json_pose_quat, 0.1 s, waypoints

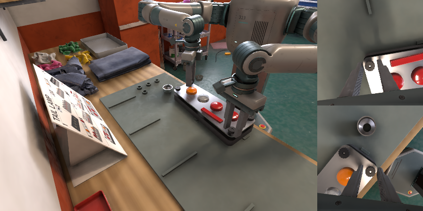R 544 -111 76, 0 0 -100, -97 -22 0, 36. L 730 172 76, 0 0 -100, -37 -93 0, 36. Base. Camera 1211 284 546, -58 -53 -62, -64 77 -7
{"right": {"position": [0.544, -0.111, 0.076], "rotation": [0.001, 0.782, -0.623, 0.001], "gripper": 0.036}, "left": {"position": [0.730, 0.172, 0.076], "rotation": [0.001, -0.982, 0.191, 0.001], "gripper": 0.036}, "base": [0.000, 0.000, 0.000]}

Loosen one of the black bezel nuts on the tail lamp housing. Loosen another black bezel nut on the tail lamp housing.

{"right": {"position": [0.543, -0.111, 0.075], "rotation": [0.001, 0.795, -0.607, 0.001]}, "left": {"position": [0.730, 0.173, 0.076], "rotation": [0.001, -0.985, 0.171, 0.001]}}
